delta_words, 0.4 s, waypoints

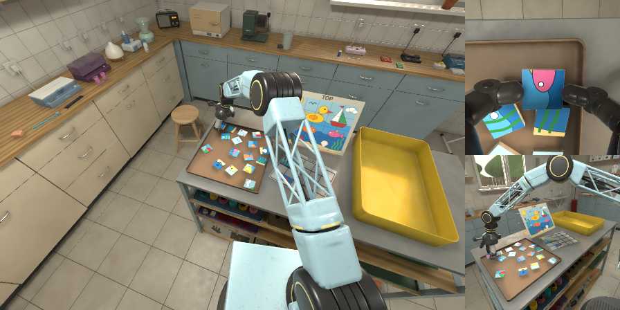R -72 803 890, -19 97 18, 41 -9 91, 41, tips 0 -33 158, 30 116 165, 0 32 161, -30 119 162. Base. Camera 845, 0 78 63, 100 0 0

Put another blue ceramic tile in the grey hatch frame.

R right 77 up 15 near 66 tipnear 1 ccw 27 close 15t500502499i500504496m500497499r500497502 B500500500
